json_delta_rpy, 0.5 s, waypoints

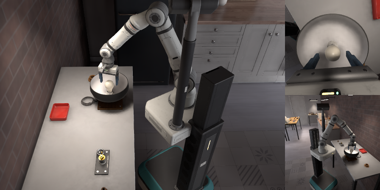R 398 311 170, 1 1 -100, 72 69 2, 90. Base. Camera -765 840 1191, 62 -42 -67, -54 -84 2

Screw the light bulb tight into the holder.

{"arm": {"position": {"x": -12.5, "y": -11.3, "z": 70.2}, "rotation": {"roll": 9.8, "pitch": -10.2, "yaw": -0.9}}}
